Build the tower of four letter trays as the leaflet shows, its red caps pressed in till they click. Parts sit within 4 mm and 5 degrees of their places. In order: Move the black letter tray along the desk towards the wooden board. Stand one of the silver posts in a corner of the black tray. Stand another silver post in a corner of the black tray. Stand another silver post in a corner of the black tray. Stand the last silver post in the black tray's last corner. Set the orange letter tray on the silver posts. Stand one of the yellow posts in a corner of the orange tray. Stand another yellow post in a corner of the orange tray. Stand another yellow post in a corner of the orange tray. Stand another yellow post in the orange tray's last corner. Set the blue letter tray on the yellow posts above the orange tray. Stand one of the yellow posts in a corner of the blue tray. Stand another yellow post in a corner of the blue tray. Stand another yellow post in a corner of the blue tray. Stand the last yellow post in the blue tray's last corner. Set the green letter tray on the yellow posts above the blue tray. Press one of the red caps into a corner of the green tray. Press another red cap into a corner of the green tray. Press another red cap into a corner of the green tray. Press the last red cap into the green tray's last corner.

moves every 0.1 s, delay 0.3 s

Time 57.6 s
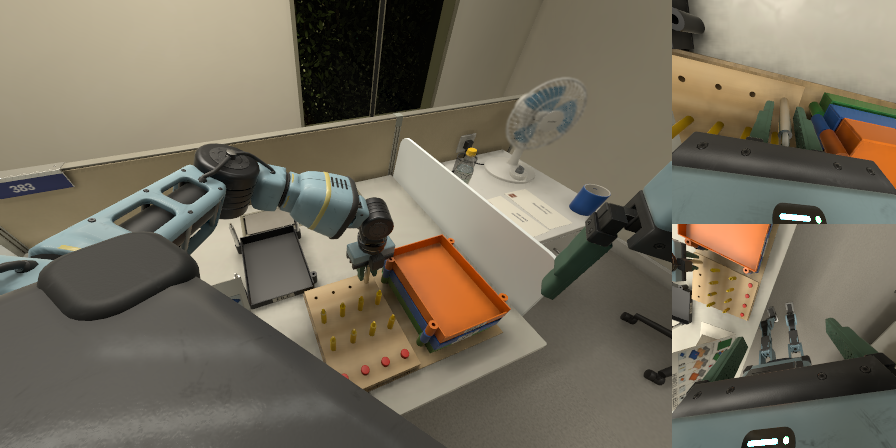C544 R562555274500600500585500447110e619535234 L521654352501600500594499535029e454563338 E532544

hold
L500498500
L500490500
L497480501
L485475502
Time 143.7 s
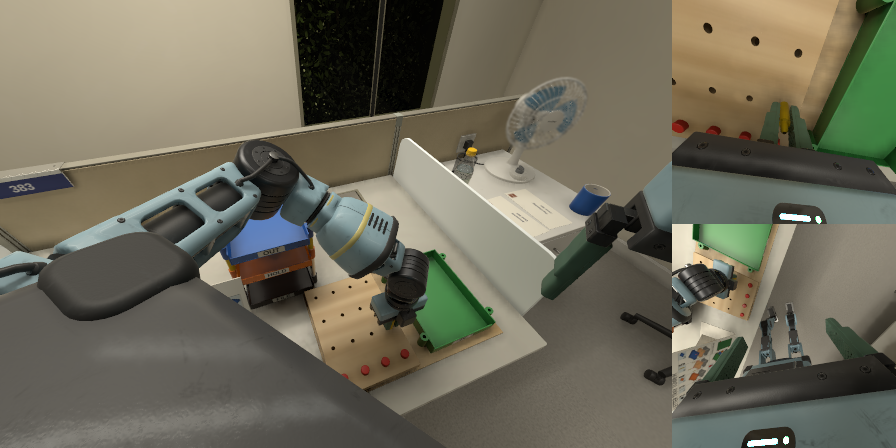C544 R562555273500600500585500447110e619535234 L532658319500600500594500535013e470560334 E532544

L486464511
L478462517e471473509
L473463521e466473507
L471465523e462476505
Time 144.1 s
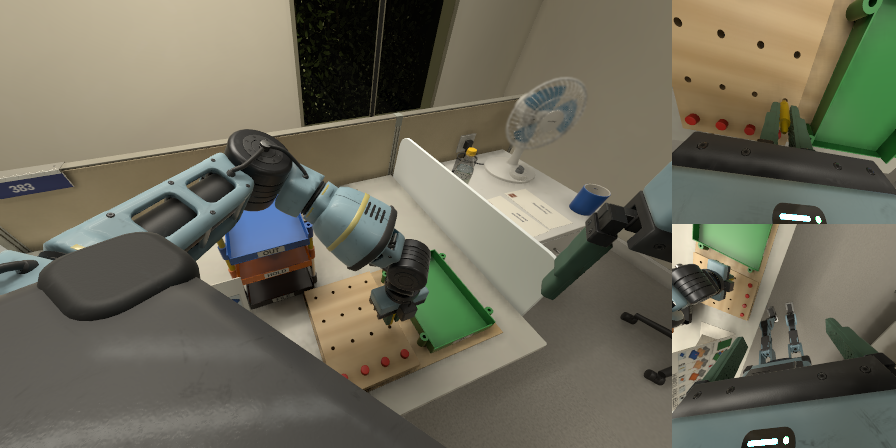C544 R562555273500600500585500447110e619535234 L532652320500600500594500535013e467555336 E532544

L469466524e460479503
L468468523e460482501
L469466524e461481498
L469466524
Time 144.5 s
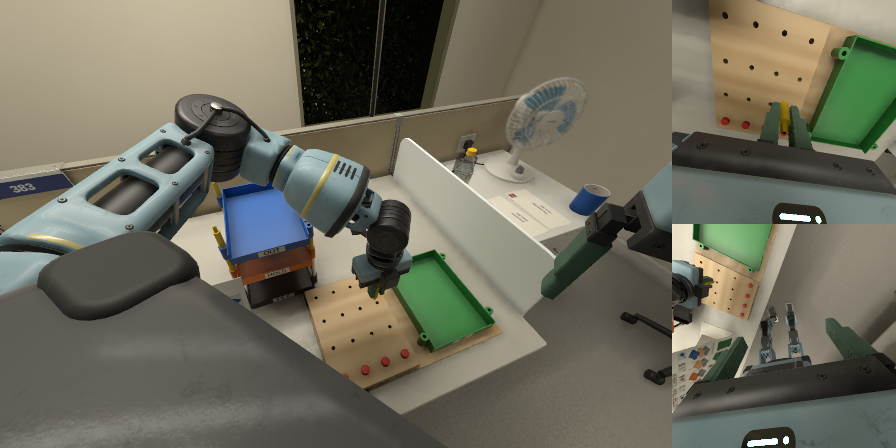C544 R562555274500600500585500447110e619535234 L520633329500600500594500535013e452544339 E532544

L468467524
L468468524
L469467524
L469467525
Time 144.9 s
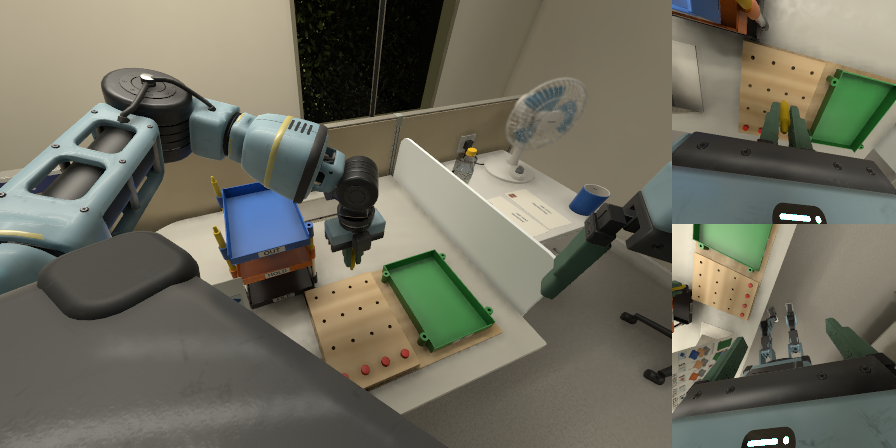C544 R562555274500600500585500447110e619535234 L507619340501600500594499535013e435537339 E532544

L469469524e473490490
L473477520
L479485515
L489493509
